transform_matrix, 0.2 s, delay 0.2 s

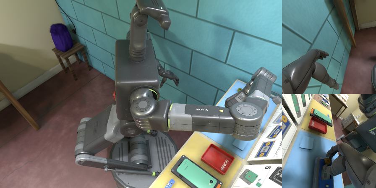R 459 -144 847, 0 0 -100, -95 -32 0, 28, tips 15 25 124, 23 68 126, 7 69 125, -10 40 66, -22 40 60. L 238 325 610, 0 0 -100, -100 0 0, 96, tips 15 12 123, 21 -106 124, 4 -106 125, -13 -107 122, -28 -104 102. Base. Camera 51 -672 1688, -1 66 -75, 99 -8 -9
right matrix: 0.318 -0.948 0.001 0.459 -0.948 -0.318 -0.001 -0.144 0.001 -0.001 -1.000 0.847; gripper: 0.028; thumb: 0.015 0.025 0.124; index: 0.023 0.068 0.126; middle: 0.007 0.069 0.125; ring: -0.010 0.040 0.066; little: -0.022 0.040 0.060
left matrix: 0.001 -1.000 -0.002 0.238 -1.000 -0.001 -0.003 0.325 0.003 0.002 -1.000 0.610; gripper: 0.096; thumb: 0.015 0.012 0.123; index: 0.021 -0.106 0.124; middle: 0.004 -0.106 0.125; ring: -0.013 -0.107 0.122; little: -0.028 -0.104 0.102
base: 0.000 0.000 0.000

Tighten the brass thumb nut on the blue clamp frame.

right matrix: 0.318 -0.948 0.002 0.459 -0.948 -0.318 0.000 -0.144 0.001 -0.001 -1.000 0.847; gripper: 0.016; thumb: 0.015 0.029 0.124; index: 0.023 0.058 0.126; middle: 0.007 0.061 0.125; ring: -0.010 0.041 0.065; little: -0.022 0.040 0.059
left matrix: 0.001 -1.000 -0.001 0.239 -1.000 -0.001 -0.003 0.325 0.003 0.001 -1.000 0.610
